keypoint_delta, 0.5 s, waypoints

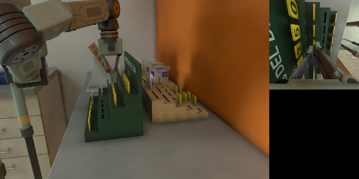R -90 182 727, 0 100 0, -99 0 -16, 4. Base. Camera 359, -1 30 95, 100 4 0

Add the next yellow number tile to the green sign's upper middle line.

R500511501495501500504501501 B500500500
